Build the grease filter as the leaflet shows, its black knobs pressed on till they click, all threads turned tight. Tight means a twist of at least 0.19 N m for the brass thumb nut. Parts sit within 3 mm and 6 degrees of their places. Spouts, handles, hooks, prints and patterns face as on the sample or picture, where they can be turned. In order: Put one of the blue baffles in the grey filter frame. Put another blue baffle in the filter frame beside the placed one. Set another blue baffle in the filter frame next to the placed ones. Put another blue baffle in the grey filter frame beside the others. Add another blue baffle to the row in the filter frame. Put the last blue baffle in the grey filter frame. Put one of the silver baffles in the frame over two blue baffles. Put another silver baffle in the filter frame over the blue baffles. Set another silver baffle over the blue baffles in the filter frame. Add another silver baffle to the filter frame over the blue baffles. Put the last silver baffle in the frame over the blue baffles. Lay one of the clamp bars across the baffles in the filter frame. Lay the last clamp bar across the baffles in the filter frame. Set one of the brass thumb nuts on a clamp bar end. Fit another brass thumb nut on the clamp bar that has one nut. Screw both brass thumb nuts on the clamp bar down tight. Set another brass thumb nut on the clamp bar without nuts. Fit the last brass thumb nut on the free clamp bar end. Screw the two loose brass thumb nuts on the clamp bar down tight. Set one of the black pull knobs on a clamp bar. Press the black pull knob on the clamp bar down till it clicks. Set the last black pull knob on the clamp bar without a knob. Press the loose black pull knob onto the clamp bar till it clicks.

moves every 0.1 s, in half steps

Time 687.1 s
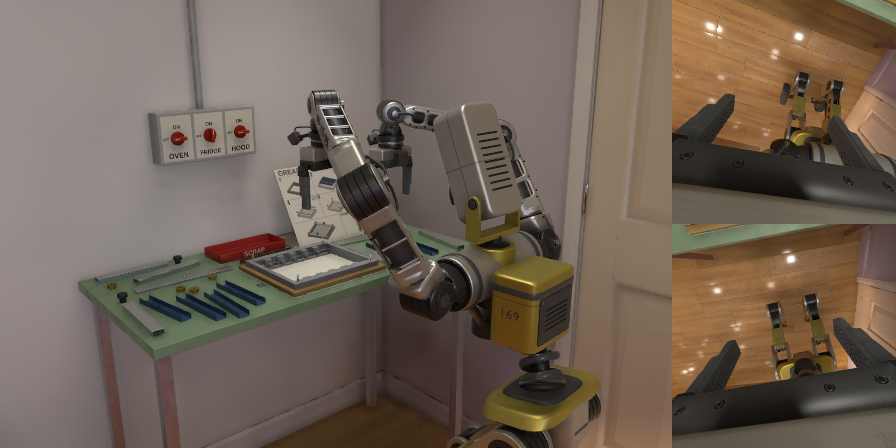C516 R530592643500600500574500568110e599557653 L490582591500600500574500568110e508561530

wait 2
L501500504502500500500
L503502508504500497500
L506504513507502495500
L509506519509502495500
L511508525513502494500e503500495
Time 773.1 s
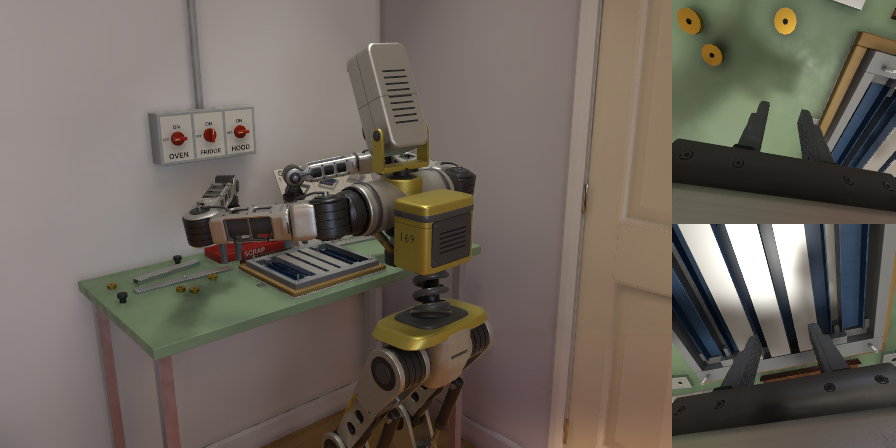C516 R465643711499600500421500439055e536579723 L419642673500600500578500562035e417596602

R603498543
R605502542500504498500
R607502542
R605500542500504498500
R605500542
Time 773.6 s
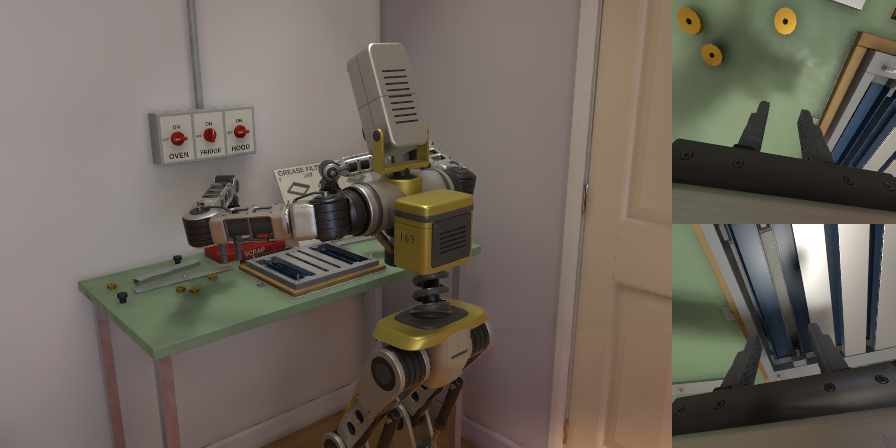C516 R490642721500600500419500441055e564578733 L419642673500600500578500562035e417596602

R605502544500504500500e606498508
R605502544
R605500542500504498500
R604500540
R603500543500504498500
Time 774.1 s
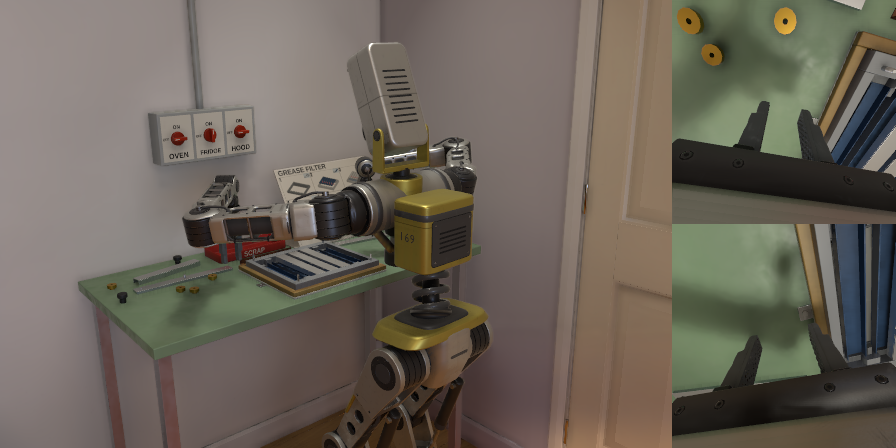C516 R518643732500600500417500444055e592579733 L419642673500600500578500562035e417596602

R605500542
R605500542500504500500
R605500542
R603500543500504500500
R603500543
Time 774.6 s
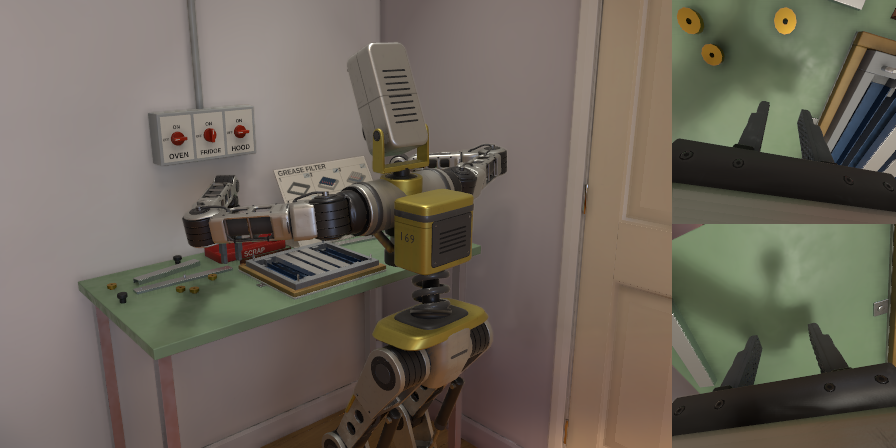C516 R545643744499600500416500446055e617585723 L419642673500600500578500562035e417596602

R605500544500504498500
R605500544500504498500
R603504543
R602512541500502500500
R598520539500504500500
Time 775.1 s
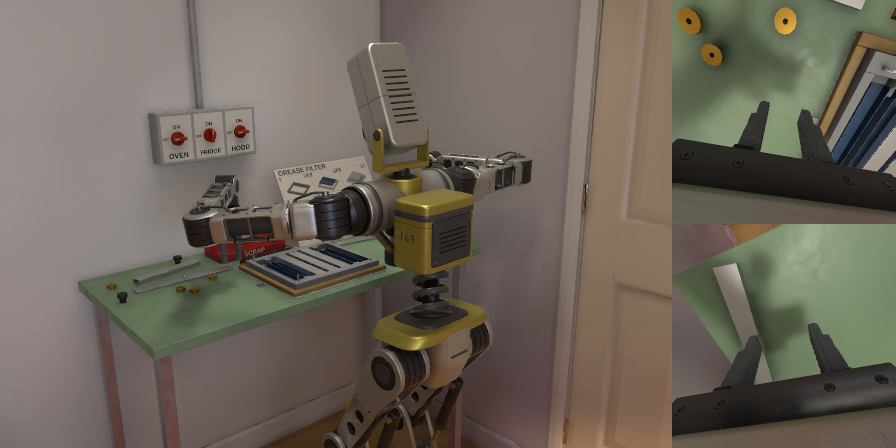C516 R573643755500600500414499449055e632590711 L419642673500600500578500562035e417596602

R583528533
R562532526502502498500
R534522516
hold
R500500500
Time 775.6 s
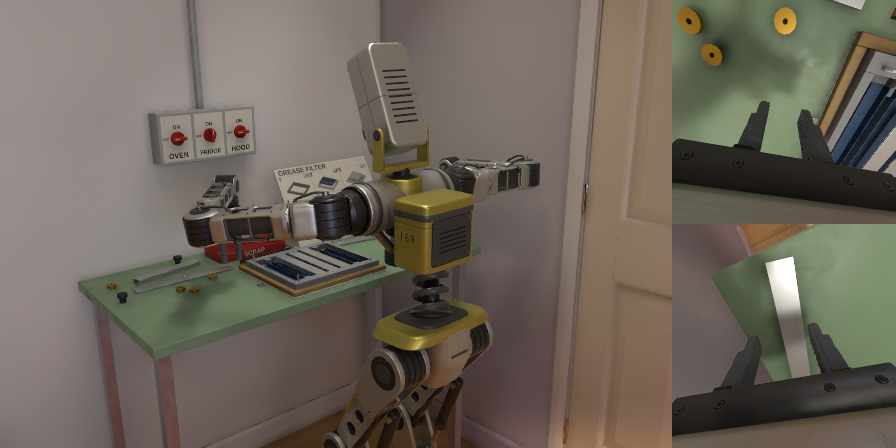C516 R590649762500600500413500451055e635591706 L419642673500600500578500562035e417596602

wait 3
R498500500
hold
R498500500
hold
hold
B504500500
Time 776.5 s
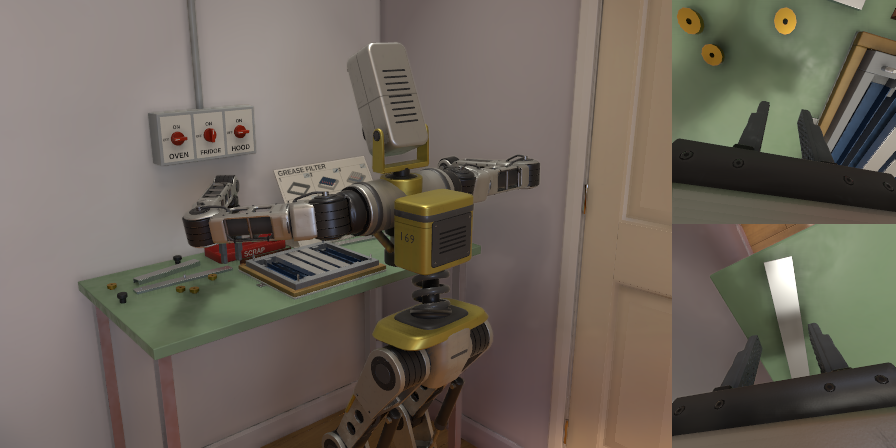C516 R589649762500600500413500451055e635591706 L419642673500600500578500562035e417596602

B516500500
B532500501
R497502505498500500500 B546500501
B551500501
B548500500
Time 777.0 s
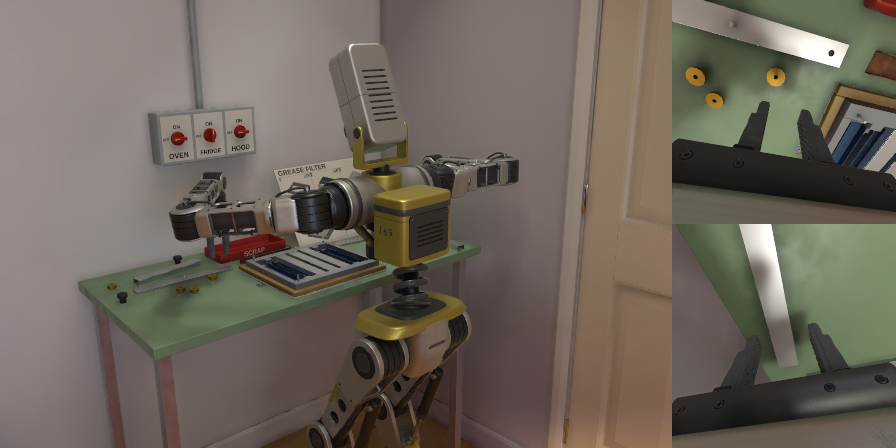C516 R578649776500600500413500450055e624591720 L407642686500600500578500562035e406596615

B537500500
B521500500
hold
hold
hold
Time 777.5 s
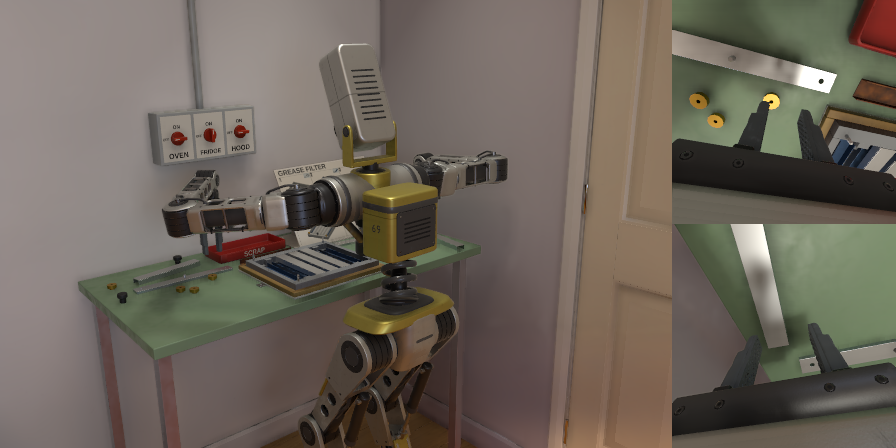C516 R571649784500600500413500451055e617591728 L401642694500600500578500562035e399596623

hold
hold
hold
R518502498500504500500 L486500500500512500521
R532502498500506500500 L471500498500524500500
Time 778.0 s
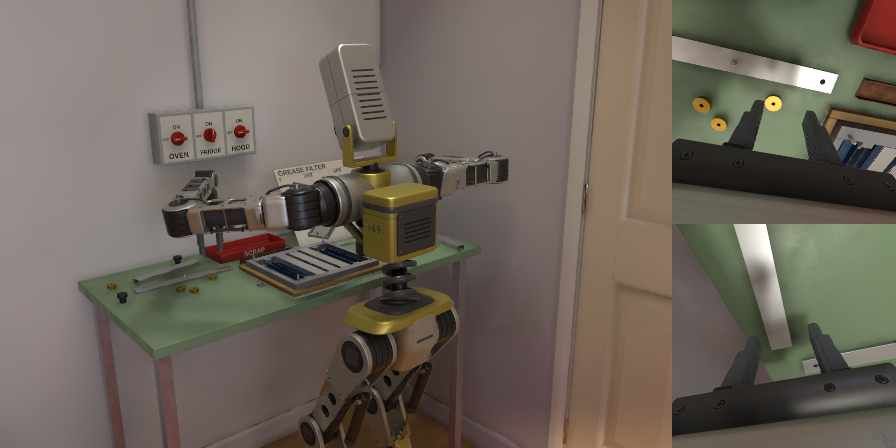C516 R573649784500600500413500451055e618591727 L400642694500600500580500560046e399596623

R526502498 L463498497500530500500
R510500499500502500500 L457498498500534500500
L455500498500536500500
L455500498500536500500
L455500496500536502500
